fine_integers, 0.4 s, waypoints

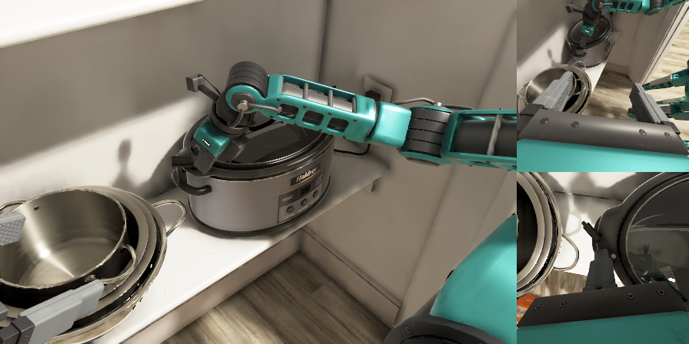R 607 -43 207, 43 14 -89, 32 -95 0, 0. L 362 280 404, 33 -82 -47, -94 -26 -21, 94. Camera 54 300 714, 59 -51 -63, -64 -77 2
60669,-4257,20735,-29463,-4916,-6998,0,36161,27967,40413,17758,-15424,12520,9400

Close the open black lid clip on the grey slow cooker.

63637,-6428,20420,-29242,-4792,-7833,49,36175,27962,40406,17762,-15425,12518,9400
